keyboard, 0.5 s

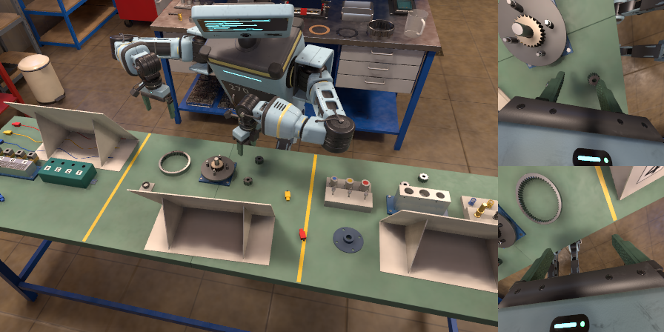R -385 879 1158, 0 100 -1, -88 0 48, 110. L -41 954 1012, -7 99 10, 70 -3 71, 60. Base. Camera 1055, -2 72 69, 100 3 0

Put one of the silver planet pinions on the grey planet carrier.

L> d33 f8 w11 i1 e21 j2
